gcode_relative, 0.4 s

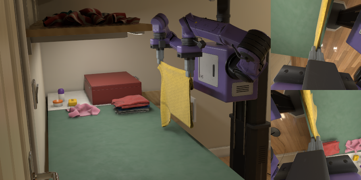R 278 -253 1131, 1 0 -100, 100 -4 1, 4. L 299 158 1131, 0 1 -100, -100 4 0, 4. Base. Camera 920 1479 1398, -27 -94 -22, -96 28 -4

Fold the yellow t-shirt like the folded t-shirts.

T1 G91 G1 X0.5 Y-2.4 Z-0.7 A0.0 B0.0 C0.0 S6.0
T2 G91 G1 X-0.4 Y-2.8 Z0.2 A-0.1 B0.1 C-0.5 S6.6
